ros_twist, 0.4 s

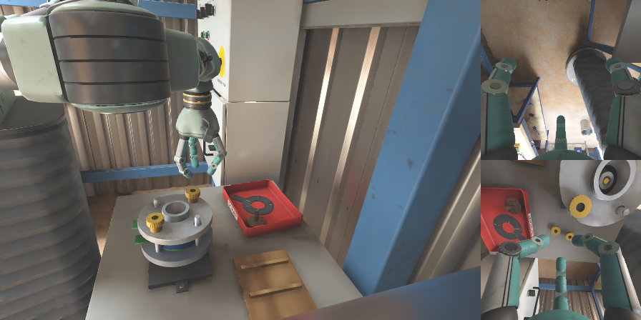R 454 -283 177, -1 0 -100, -76 64 1, 42, tips 0 -29 147, 25 14 146, -25 15 146. L 438 221 329, 0 0 -100, 21 -98 0, 142, tips 0 82 147, 71 -41 147, -71 -41 147. Base. Camera 235 -782 462, 51 74 -43, 84 -54 5

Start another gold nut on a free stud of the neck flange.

right_twist: {linear: {x: 0.020, y: 0.030, z: -0.075}, angular: {x: 0.01, y: -0.01, z: 1.89}}
right_gripper: {position: 0.042}
right_thumb: {thumb_x: 0.000, thumb_y: 0.000, thumb_z: 0.000}
right_index: {index_x: 0.000, index_y: 0.000, index_z: 0.000}
right_middle: {middle_x: 0.000, middle_y: 0.000, middle_z: 0.000}
left_twist: {linear: {x: 0.000, y: 0.001, z: 0.000}, angular: {x: 0.00, y: 0.00, z: 0.00}}
left_gripper: {position: 0.142}
left_thumb: {thumb_x: 0.000, thumb_y: 0.000, thumb_z: 0.000}
left_index: {index_x: 0.000, index_y: 0.000, index_z: 0.000}
left_middle: {middle_x: 0.000, middle_y: 0.000, middle_z: 0.000}
cmd_vel: {linear: {x: 0.000, y: 0.000}, angular: {z: 0.000}}
